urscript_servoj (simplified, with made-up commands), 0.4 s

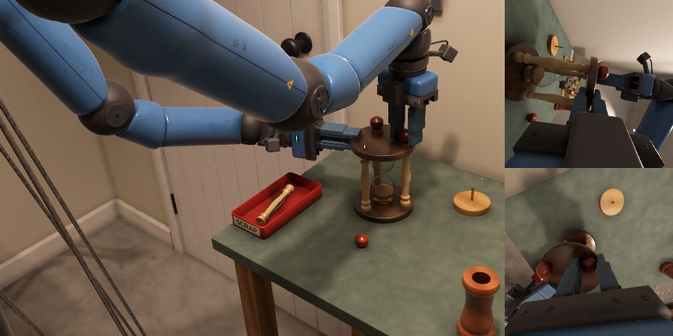R joints -13 42 56 0 -98 -167, 654 -83 169, 0 0 -100, 1 -100 0, 31. L joints -2 18 51 101 -64 -24, 609 4 146, 45 -89 0, 0 0 100, 13. Torso joints 787. Base. Camera -96 -718 718, 46 72 -52, 79 -60 -12
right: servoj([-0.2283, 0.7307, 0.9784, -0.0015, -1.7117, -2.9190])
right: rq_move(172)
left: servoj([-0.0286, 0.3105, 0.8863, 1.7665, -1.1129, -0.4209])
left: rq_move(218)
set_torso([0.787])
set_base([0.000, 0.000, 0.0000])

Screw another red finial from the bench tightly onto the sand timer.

right: servoj([-0.2286, 0.7311, 0.9780, -0.0015, -1.7119, -2.9171])
right: rq_move(255)
left: servoj([-0.0285, 0.3098, 0.8870, 1.7680, -1.1120, -0.4199])
left: rq_move(254)
set_base([0.000, 0.000, 0.0002])
